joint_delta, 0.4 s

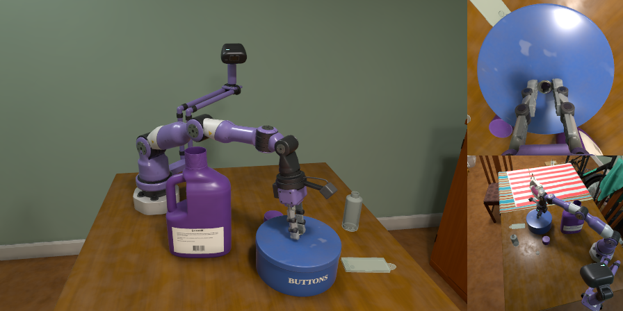R joints -1 59 34 0 74 0, 505 11 108, 21 0 -98, 2 -100 0, 20. Camera 793 -596 579, -57 72 -39, 79 62 0

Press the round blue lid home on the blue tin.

R499501502504498497521
